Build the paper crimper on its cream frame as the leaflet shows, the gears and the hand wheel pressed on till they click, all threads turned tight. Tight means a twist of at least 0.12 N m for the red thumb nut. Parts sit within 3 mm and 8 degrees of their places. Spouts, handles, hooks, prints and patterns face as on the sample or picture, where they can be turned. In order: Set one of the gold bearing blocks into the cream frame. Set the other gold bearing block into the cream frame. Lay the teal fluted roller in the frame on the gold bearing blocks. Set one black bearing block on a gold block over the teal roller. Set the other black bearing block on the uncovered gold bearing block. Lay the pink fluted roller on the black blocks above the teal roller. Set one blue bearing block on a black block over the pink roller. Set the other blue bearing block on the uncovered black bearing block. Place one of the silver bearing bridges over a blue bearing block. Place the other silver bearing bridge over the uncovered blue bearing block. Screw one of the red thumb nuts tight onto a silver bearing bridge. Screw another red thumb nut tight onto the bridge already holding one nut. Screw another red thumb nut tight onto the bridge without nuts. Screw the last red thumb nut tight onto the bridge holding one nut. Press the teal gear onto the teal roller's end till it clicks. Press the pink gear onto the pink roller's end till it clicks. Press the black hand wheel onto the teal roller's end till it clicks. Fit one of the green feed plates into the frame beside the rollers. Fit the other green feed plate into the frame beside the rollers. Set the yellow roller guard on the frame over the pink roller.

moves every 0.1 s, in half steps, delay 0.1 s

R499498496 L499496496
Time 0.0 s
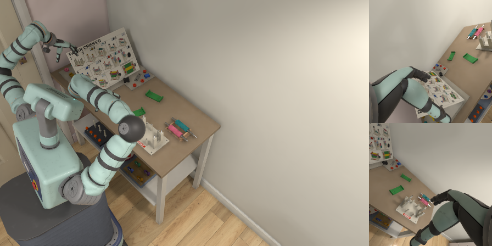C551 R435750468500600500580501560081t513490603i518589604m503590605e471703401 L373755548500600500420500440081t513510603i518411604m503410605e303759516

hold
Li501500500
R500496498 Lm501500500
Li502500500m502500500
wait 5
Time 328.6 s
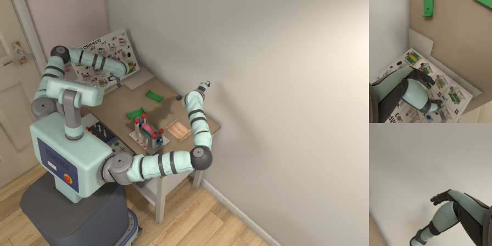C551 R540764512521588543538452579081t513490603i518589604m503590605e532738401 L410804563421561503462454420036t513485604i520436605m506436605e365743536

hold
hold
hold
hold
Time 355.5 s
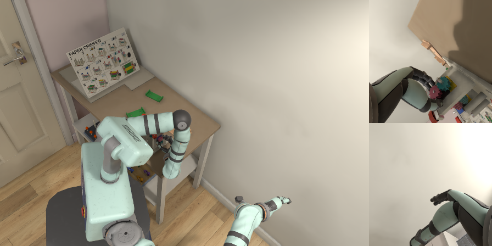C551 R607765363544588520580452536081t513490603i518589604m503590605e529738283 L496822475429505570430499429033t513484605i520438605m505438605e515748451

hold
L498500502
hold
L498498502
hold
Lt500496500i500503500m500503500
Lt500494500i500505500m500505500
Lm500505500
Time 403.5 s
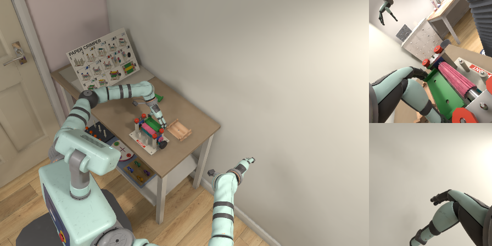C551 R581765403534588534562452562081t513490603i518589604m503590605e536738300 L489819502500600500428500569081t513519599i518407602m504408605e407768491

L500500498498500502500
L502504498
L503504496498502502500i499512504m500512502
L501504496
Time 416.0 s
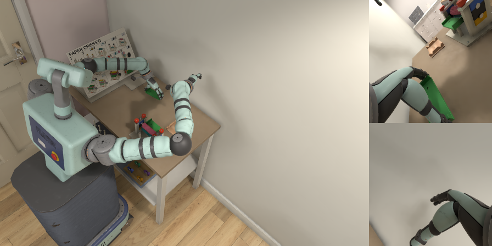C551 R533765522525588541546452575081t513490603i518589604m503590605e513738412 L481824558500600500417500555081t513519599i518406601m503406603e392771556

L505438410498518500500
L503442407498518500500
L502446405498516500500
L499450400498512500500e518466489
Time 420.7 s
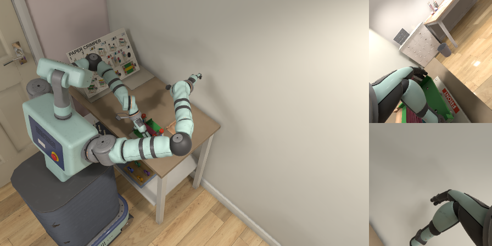C551 R534765522525588541546452575081t513490603i518589604m503590605e513738412 L469824481501600499427502568081t512523596i518399597m503399599e404760548

L488462490
L484452485
L482450485e499456496
L484454487e496462497
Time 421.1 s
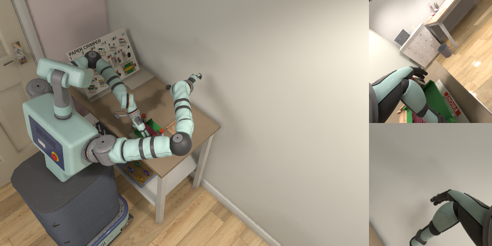C551 R534765522525588541546452575081t513490603i518589604m503590605e513738412 L467816479502600499427502568081t512522597i518399597m503399599e403752548

L488464490
L493478495
hold
hold
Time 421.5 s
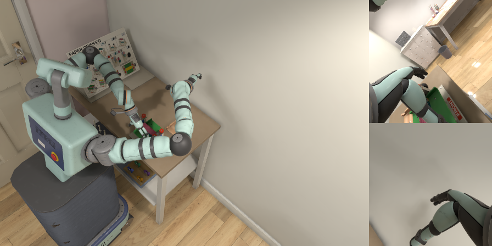C551 R534765522525588541546452575081t513490603i518589604m503590605e513738412 L466810477502600499427502568081t512522597i518399597m503399599e402749548

hold
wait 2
Li500500501
Lt500497502i501503503m501502501
Lt503494504i501507505m501505503
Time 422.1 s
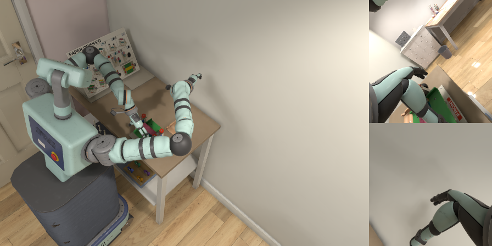C551 R534765522525588541546452575081t513490603i518589604m503590605e513738412 L466810477502600499427502568081t512522597i518399597m503399599e403749548

Lt502491505i502511506m502509505
Lt501491505m502510506
Li501506503
Lt499496502
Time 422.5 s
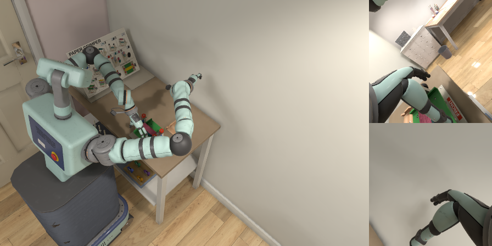C551 R534765522525588541546452575081t513490603i518589604m503590605e513738412 L466810477501600499427502568081t514513602i520409603m505408604e403749548

hold
hold
L498496502500498500500
L499486518500494502500e488502512
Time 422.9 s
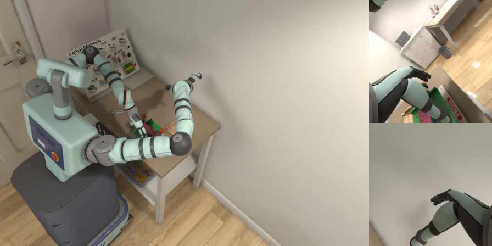C551 R534765522525588541546452575081t513490603i518589604m503590605e513738412 L466810477501600499427502568081t513511603i520411604m506410606e402749548

L498468550500486502500e469504527
L494450586497478504500e444504543
L484434619497472506500e420502553
L465424644497466508500e399506558
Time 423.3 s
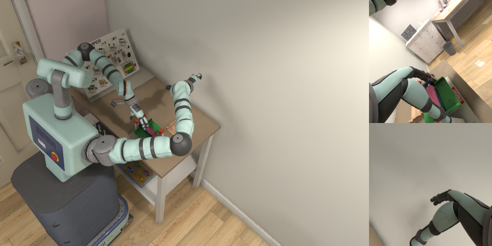C551 R534765522525588541546452575081t513490603i518589604m503590605e513738412 L464800495499600497417500556081t513511603i520411604m506410606e390749557

L440418662498464510500e379504555
L410414671500464512500e363498544
L383414665502468512500e349494529
L361418649504472511500e350494511
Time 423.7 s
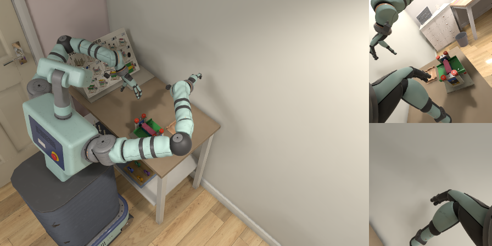C551 R534765522525588541546452575081t513490603i518589604m503590605e513738412 L449785527493600495406495534081t513511603i520411604m506410606e368749565

L351424625506476513500e355488494
L354430597510480514500e374480479
L367440569512484512500e397484472
L389452544510490512500e421488473
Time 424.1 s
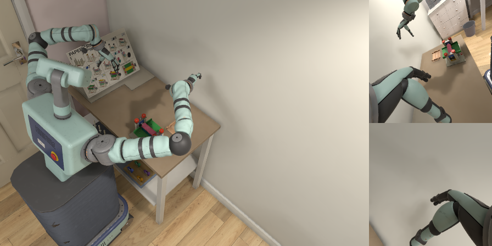C551 R533765522525588541546452575081t513490603i518589604m503590605e513738412 L417769552486599498402487517081t513511603i520411604m506410606e335746564

L418464527509494510500e447484475
L453478512505496507500e472490485
L481490503
hold
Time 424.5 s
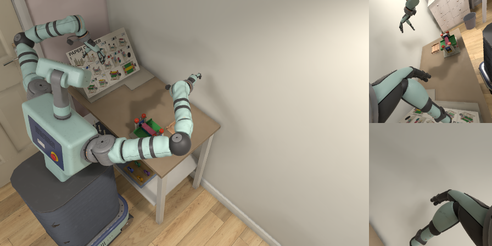C551 R533765522525588541546452575081t513490603i518589604m503590605e513738412 L402763558481598502403481512081t513511603i520411604m506410606e321743558

hold
L498496498
Lt500498501i500502501m500502500
L492484509500496500500t500492501i500507501m500508500
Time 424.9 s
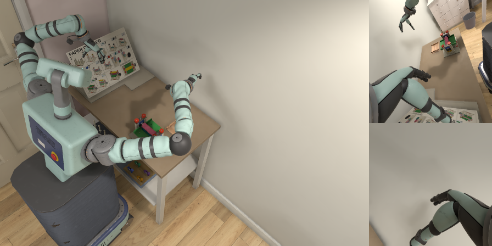C551 R533765522525588541546452575081t513490603i518589604m503590605e513738412 L402763558481598502403481512081t513511603i520411604m506410606e321743558

L484474524502492500500t500488501i500512501m500512500
L470476548502490502500t500488501i500512500m500511500
L454484569500488502500i500510500m500511500
L444492582500484502500t500494499i500504500m500506500
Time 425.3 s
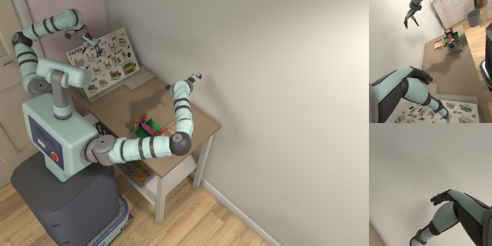C551 R533765522525588541546452575081t513490603i518589604m503590605e513738412 L396758568480598501402480505060t513497606i520425605m506424606e318742556

L441498585502484502500t499497498i500505500m500505500
L441504585502484502500t499500500i500500499m500501500
L441508583502482502500t500498500i500504500m500505499
L442516581502480502500t500499500i500501500m500502500
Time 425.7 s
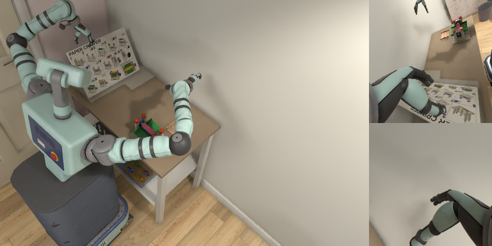C551 R533765522525588541546452575081t513490603i518589604m503590605e513738412 L384759585479598498402479494055t513495605i520428605m506428606e314742554

L442522581502480502500t500498500i500502501m500502500
L442528579502480502500t500497500i500501500
L444534578502480502500t500496500i500503500m500503500
L445544572502480502500t500501500i500501500m500501500
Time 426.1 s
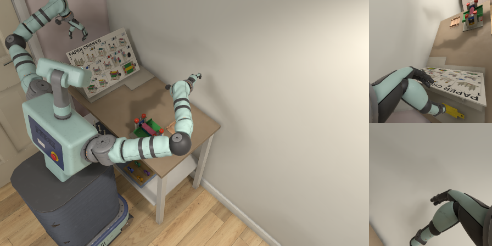C551 R533765522525588541546452575081t513490603i518589604m503590605e513738412 L371765603479598494405478479050t513493605i520430606m505430605e312743553

L448554566502480502500t500499500i500501500m500501500
L452564559502478500500i500499500m500499500
L457574550504478501500
L466584535504480501500
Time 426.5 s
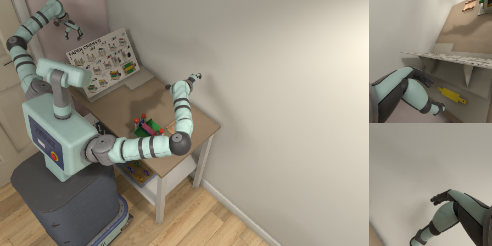C551 R533765522525588541546452575081t513490603i518589604m503590605e513738412 L360778618480597491409478464048t513492605i520431606m505431605e312747554

L477594518502482500500
L488598502502482498500
L496598487502482498500
L505594472502484498500
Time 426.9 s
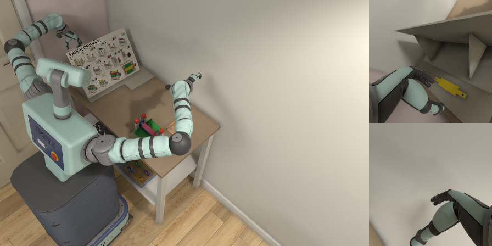C551 R533765522525588541546452575081t513490603i518589604m503590605e513738412 L356800621481598489415478451048t513491605i520431606m505431605e309751553

L512588464502486498500
L517580458500486498500
L519568459500488498500
L518556465500492500500
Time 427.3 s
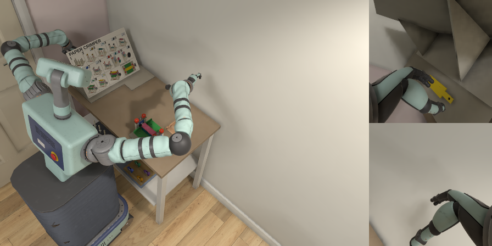C551 R533765522525588541546452575081t513490603i518589604m503590605e513738412 L359820614483598488421479442048t513491605i520431606m505431605e305752550

L515542472500496500500
L507522483
L501504492
hold
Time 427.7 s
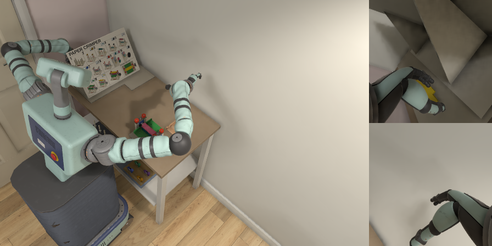C551 R533765522525588541546452575081t513490603i518589604m503590605e513738412 L361828609484598487423479440048t513491605i520431606m505431605e305753550

hold
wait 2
L502496498
hold
hold
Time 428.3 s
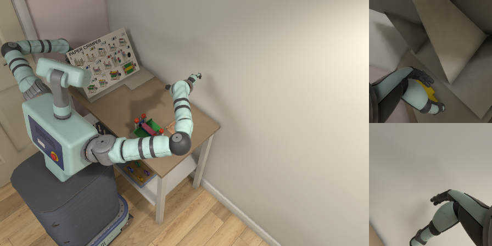C551 R533765522525588541546452575081t513490603i518589604m503590605e513738412 L362828609484598487423479440048t513491605i520431606m505431605e305753550

hold
L502510498
L502522500
L500524500e511510510
L500522498e507512507
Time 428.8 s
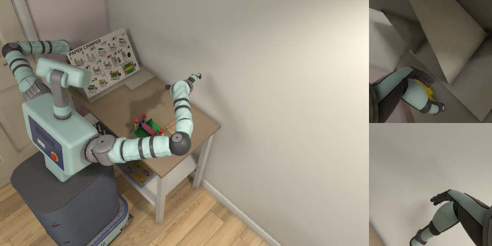C551 R533765522525588541546452575081t513490603i518589604m503590605e513738412 L362832609484598487423479440048t513491605i520431606m505431605e306755552

L501518496e507514507
L498514498e502512502
L498506500
L498502500502498500500
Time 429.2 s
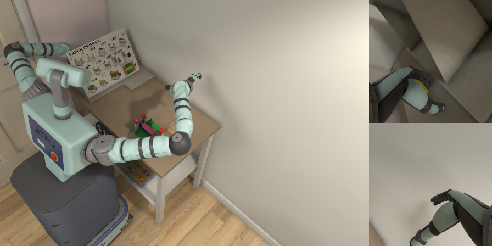C551 R533765522525588540546452575081t513490603i518589604m503590605e513738412 L362836609484598487423479440048t513491605i520431606m505431605e306757552

L496498501502496500500
L491496503500494500500
L489496506500490500500
L486496512500486500500
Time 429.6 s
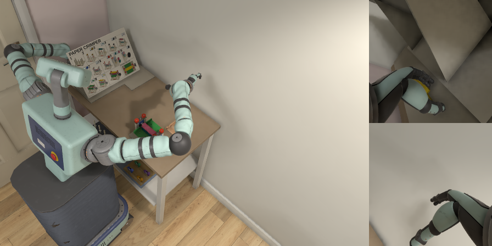C551 R533765522525588541546452575081t513490603i518589604m503590605e513738412 L361836610484598487425479438048t513491605i520431606m505431605e306757552

L483496515500484500500
L483498517500484500500
L483498519500482500500
L485496520502480500500
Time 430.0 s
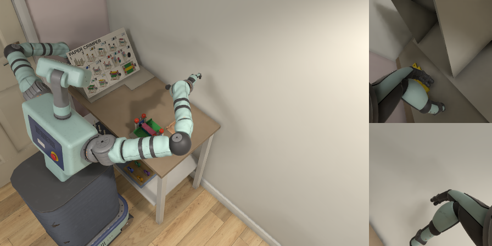C551 R533765522525588541546452575081t513490603i518589604m503590605e513738412 L357837614486598485434479428048t513491605i520431606m506431605e306758552

L486496522502480500500m500499500
L486496524500482500500
L488496524500482500500
L490496523502482500500
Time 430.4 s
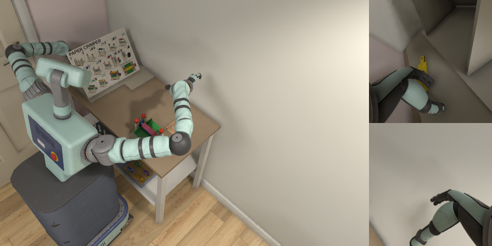C551 R533765522525588541546452575081t513490603i518589604m503590605e513738412 L355836619488598483444479420048t513491605i520431606m506431605e307759553

L492496521502486500500
L493496519500488500500
L494496513500490500500m499499500
L497498508500494500500
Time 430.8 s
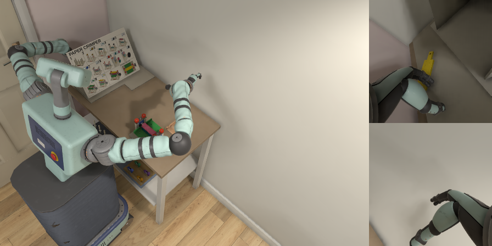C551 R533765522525588541546452575081t513490603i518589604m503590605e513738412 L353836625490598482454479414048t513491605i520431606m506431605e309761555

L499498504
hold
hold
L499480496
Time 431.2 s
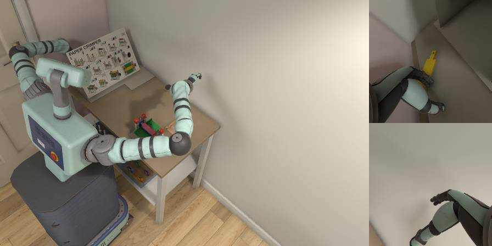C551 R533765522525588541546452575081t513490603i518589604m503590605e513738412 L353836626491598482456479413048t513491605i520431606m505431605e310762555

L501464496502498500500
L511466506504488499500
L517476517509478497500m501500500
L519486521511474496500
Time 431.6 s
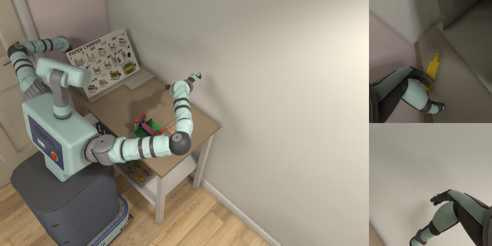C551 R533765522525588541546452575081t513490603i518589604m503590605e513738412 L353832626492598483459481411048t513491605i520431606m505430605e309759555

L519492521511472496500
L519496521511472498500
L519494519511472498500
L519494519511472498500
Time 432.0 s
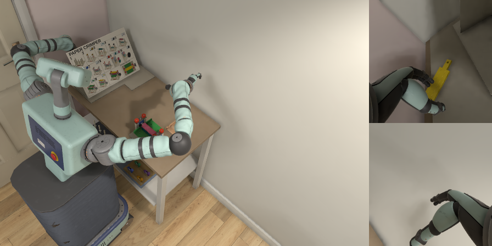C551 R533765522525588540546452575081t513490603i518589604m503590605e513738412 L358830633498599490481490402048t513491605i520431606m506430605e313761557

L519494521512472498500
L521496522512474500500
L521494522510478500500
L512496512506486499500
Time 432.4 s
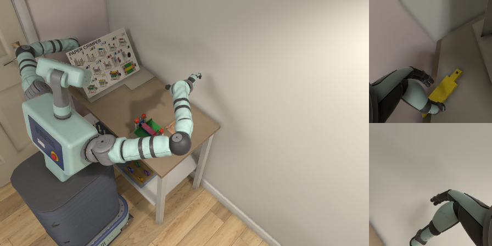C551 R533765522525588541546452575081t513490603i518589604m503590605e513738412 L363830638500600498501498400048t513491605i520431606m506430605e318765560

L504496503502496500500
hold
hold
hold
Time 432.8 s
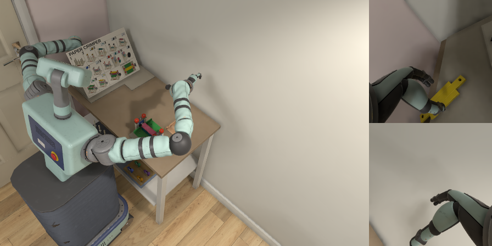C551 R533765522525588541546452575081t513490603i518589604m503590605e513738412 L364830640500600499505499400048t513491605i520431606m506430605e319765560

hold
L501512496
L498524498502500500500
L498528498
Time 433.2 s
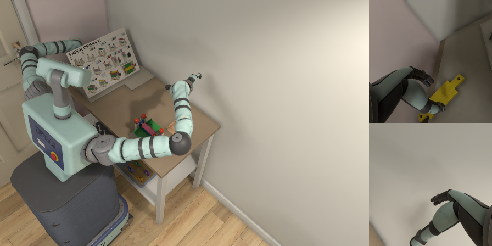C551 R533765522525588541546452575081t513490603i518589604m503590605e513738412 L364832639500600500505500400048t513491605i520431606m506430605e319766561

L498528498
L498524498e511508504
L501518496502502498500e508508503
L501508496
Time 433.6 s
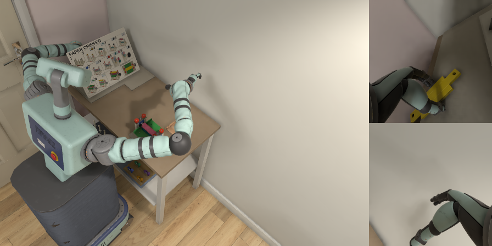C551 R533765522525588541546452575081t513490603i518589604m503590605e513738412 L364838640500600500505500400048t513491605i520431606m506430605e320769561

hold
hold
hold
Lt500496500i500505500m500505500
hold
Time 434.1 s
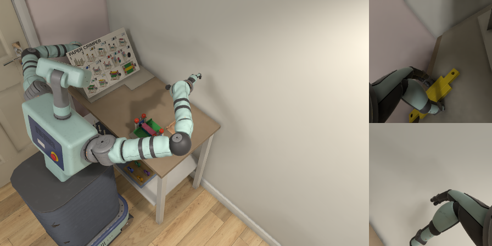C551 R533765522525588541546452575081t513490603i518589604m503590605e513738412 L364839639500600501505501400047t512490605i520431606m506430605e320769561

Li500505500m500505500
Lt500496500i500505500m500505500
Li500500499m500505500
Lt501495500i500499500m500505500
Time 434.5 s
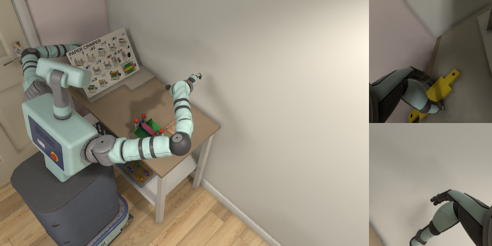C551 R533765522525588541546452575081t513490603i518589604m503590605e513738412 L364839639500600501505501400041t512490605i520437606m506436605e320769561

Lm500505500
Lm500505500
Lt501500500m500506500
hold
Lt500498500i500501500m500501500
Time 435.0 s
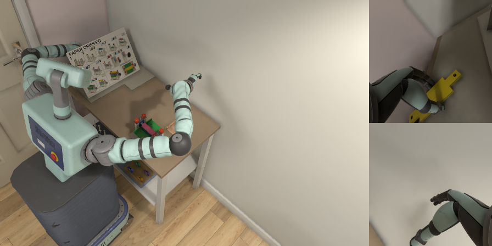C551 R533765522525588541546452575081t513490603i518589604m503590605e513738412 L364838640500600501504501400041t512491605i520435606m506440606e320769561

Lt500493499i500503499m499502499
Lt501488498i500505499m499504498
Lm499505498
L498502500t501489499
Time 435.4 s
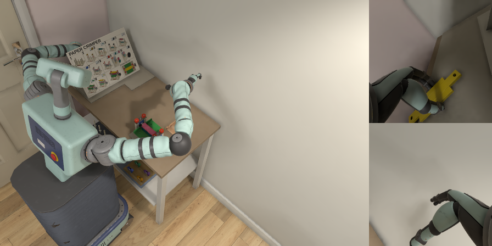C551 R533765522525588541546452575081t513490603i518589604m503590605e513738412 L364839639500600501504501400037t512489604i520439605m505441605e320769561

Li500502500m500505499
hold
Lt501489499m500505499
Lm500505499
L498500500t500488499
L498496500
L498490500
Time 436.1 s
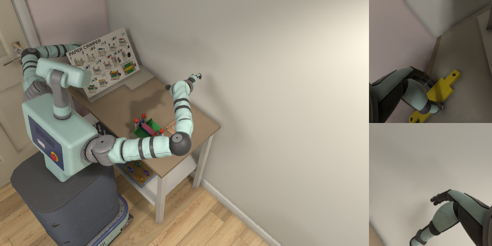C551 R533765522525588541546452575081t513490603i518589604m503590605e513738412 L364839639500600501504501400036t513489604i520440605m505441605e320769561

L500484500
L500478498t500490499i499503500m500507498
L499476496
L499478496
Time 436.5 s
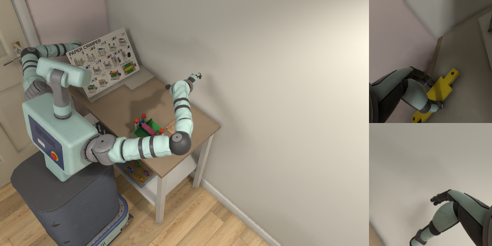C551 R533765522525588540546452575081t513490603i518589604m503590605e513738412 L364836640500600501504501400035t513487604i520439605m505440606e319767561

hold
hold
hold
L503484492491506492500
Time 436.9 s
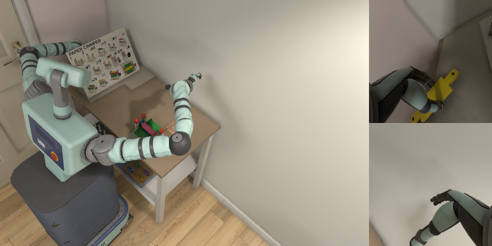C551 R533765522525588541546452575081t513490603i518589604m503590605e513738412 L364834640500600501505501400035t513487605i519439605m505440606e319767561

L506470489484512485500
L506460487481516481500
L509452485479516478500t499491499i500503499
L508436487481514483500
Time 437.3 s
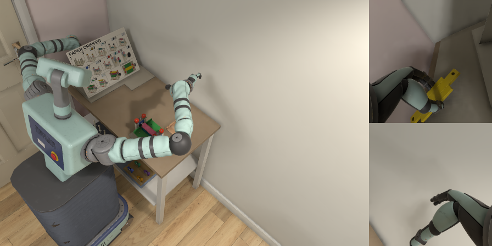C551 R533765522525588541546452575081t513490603i518589604m503590605e513738412 L365829638509599491496491400035t513487605i519439605m505440606e317764560

L506422489482512487500
L503412492485510491500
L501408494492506499500
L499408494497504504500
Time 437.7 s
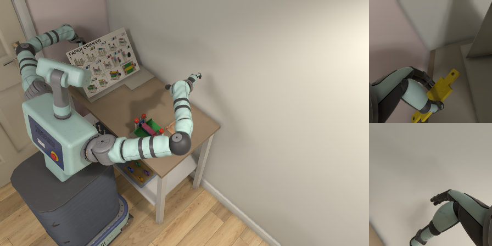C551 R533765522525588540546452575081t513490603i518589604m503590605e513738412 L367814635518595476485479403035t512487605i520440605m505440606e317760559

L499406494501502506500
L499406492502502511500
L502408490506502511500
L509410485508504512500
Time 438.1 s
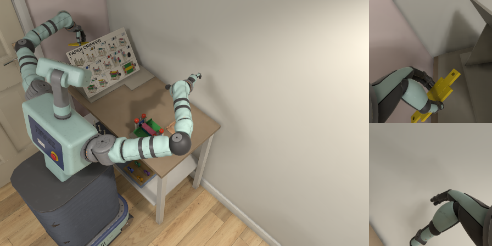C551 R533765522525588541546452575081t513490603i518589604m503590605e513738412 L367794634513596475484478404035t512487605i520440605m505440606e318753559

L514410478510506514500
L522416467510508514500
L530426456510510512500
L538442446509514508500
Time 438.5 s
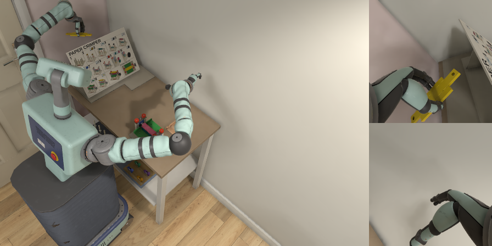C551 R533765522525588540546452575081t513490603i518589604m503590605e513738412 L370773629501599483481484403035t512487605i520440605m505440606e319746558

L545454437507518505500
L550468431506520503500
L555478428504522501500
L555488428502522498500e502490498
